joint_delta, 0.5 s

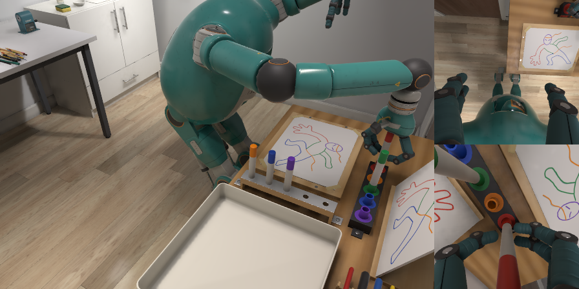R joints 113 63 -76 76 97 -90 -114, 616 -241 869, 0 1 -100, -89 46 1, 23, tips 0 -21 130, 12 19 131, -12 19 131. L joints 141 46 -54 97 -58 115 5, 372 23 1128, 0 0 -100, 0 -100 0, 126, tips 0 75 145, 12 -74 147, -12 -74 147. Torso joints 361. Base. Camera 594 -1041 1424, -42 68 -60, 86 51 -1

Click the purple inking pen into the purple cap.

R587499505455535415486501t500500500i500501500m500501500 L503500501498501502500500 T498
